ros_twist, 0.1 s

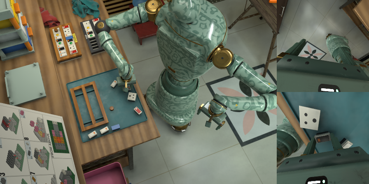R 426 -133 798, 1 -1 -100, 85 -53 1, 48. L 329 379 987, 0 0 -100, 0 -100 0, 110. Base. Camera 929 444 2214, -34 -32 -89, -70 72 1

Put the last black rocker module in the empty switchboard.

right_twist: {linear: {x: -0.003, y: 0.007, z: 0.105}, angular: {x: 0.00, y: 0.00, z: 0.00}}
right_gripper: {position: 0.037}
left_twist: {linear: {x: 0.000, y: 0.000, z: 0.000}, angular: {x: 0.00, y: 0.00, z: 0.00}}
left_gripper: {position: 0.110}
cmd_vel: {linear: {x: 0.000, y: 0.000}, angular: {z: 0.00}}
